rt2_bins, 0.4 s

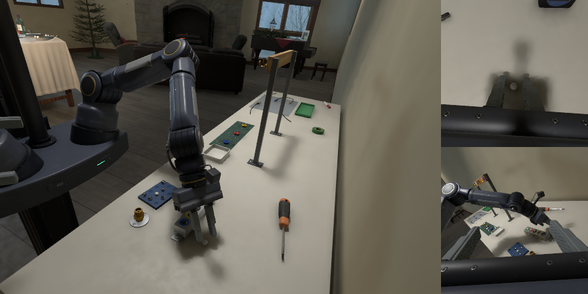R 362 -218 279, 57 82 -7, 75 -56 -36, 110. L 635 -21 40, 46 -27 -85, -51 -86 0, 26. Camera 797 -365 493, -34 80 -49, 89 44 9

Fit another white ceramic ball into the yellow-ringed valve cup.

0 128 128 128 128 128 128 0 128 128 122 128 128 128 194
